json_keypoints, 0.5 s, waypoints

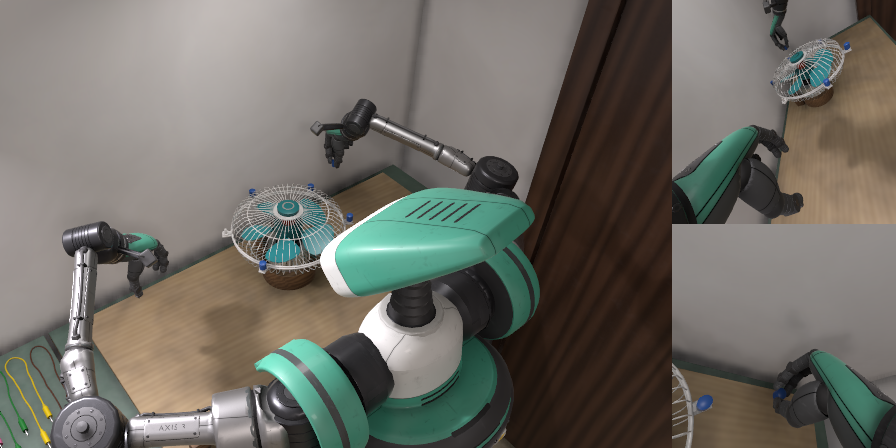R 640 -346 209, 1 1 -100, 95 -33 0, 6, tips 15 36 124, 24 57 125, 6 57 125, -10 42 56, -22 41 51. L 528 235 235, 0 0 -100, -51 86 0, 60, tips 15 -9 125, 24 -84 126, 7 -84 125, -10 -40 66, -21 -40 59. Base. Camera -348 515 1159, 56 -49 -67, -64 -77 4
{"right": {"points": [639.1, -347.4, 329.4, 627.3, -342.0, 209.4, 652.3, -350.6, 209.5], "thumb": [14.7, 35.8, 123.9], "index": [24.3, 57.1, 125.2], "middle": [5.9, 57.3, 124.9], "ring": [-9.7, 41.6, 56.3], "little": [-21.8, 40.9, 51.0]}, "left": {"points": [528.1, 235.2, 354.8, 507.7, 269.5, 234.8, 548.3, 200.6, 234.8], "thumb": [15.4, -9.1, 124.5], "index": [23.7, -84.2, 125.5], "middle": [6.5, -83.9, 125.3], "ring": [-9.9, -40.2, 66.2], "little": [-21.1, -39.5, 59.4]}, "base": [0.0, 0.0, 0.000]}

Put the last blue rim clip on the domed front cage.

{"right": {"points": [631.5, -248.6, 391.1, 622.1, -244.8, 271.1, 641.2, -250.9, 271.1], "thumb": [17.0, 49.2, 119.1], "index": [22.5, 49.5, 122.5], "middle": [5.7, 51.8, 121.8], "ring": [-10.2, 42.4, 55.6], "little": [-21.9, 42.1, 50.9]}, "left": {"points": [528.2, 235.5, 354.6, 507.8, 269.8, 234.6, 548.4, 200.8, 234.7], "thumb": [15.4, -9.0, 124.5], "index": [23.6, -84.4, 125.5], "middle": [6.5, -84.0, 125.3], "little": [-20.9, -39.6, 59.5]}, "base": [0.0, 0.1, 0.000]}
